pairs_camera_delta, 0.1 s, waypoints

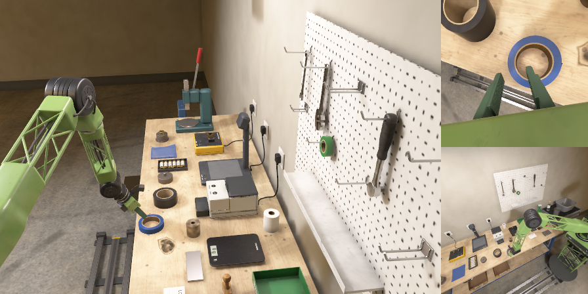R -349 300 1810, 40 62 67, 62 35 -70, 44. Base. Camera 1137, -2 -89 -46

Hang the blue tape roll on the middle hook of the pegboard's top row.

position x=+14 y=+22 z=+30 rotation rx=+0.1 ry=-0.4 rz=+0.0
